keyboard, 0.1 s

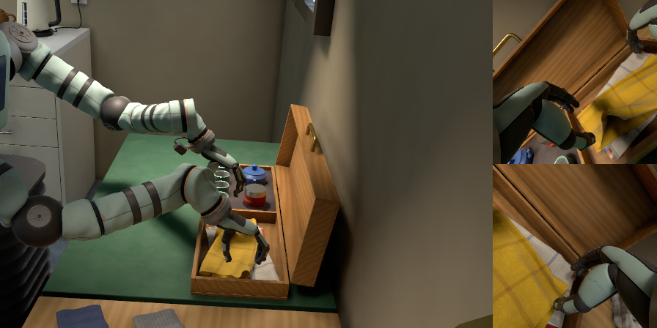R 43 637 979, 8 100 0, 100 -8 1, 50, tips 13 8 105, 18 71 105, 4 71 105. L -9 578 1163, 4 100 -7, -100 4 -1, 46, tips 13 -10 104, 18 -68 105, 3 -68 105. Base. Camera 1483, 3 40 92, 100 -8 0

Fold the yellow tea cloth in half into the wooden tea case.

R> f3 w1 z8 L> x1
